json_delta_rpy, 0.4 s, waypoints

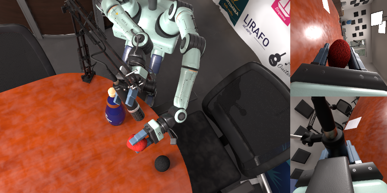R 595 126 413, 98 5 -20, -7 -83 -55, 44. L 659 196 166, 83 -55 -10, -14 -37 92, 53. Camera 938 283 1211, -43 -11 -90, -33 94 5

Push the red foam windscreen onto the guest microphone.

{"right": {"position": {"x": -0.1, "y": 0.0, "z": 0.0}, "grip": 0.36}, "left": {"position": {"x": -24.5, "y": 18.9, "z": 52.8}, "rotation": {"roll": -45.0, "pitch": 10.1, "yaw": -4.8}, "grip": 0.54}}
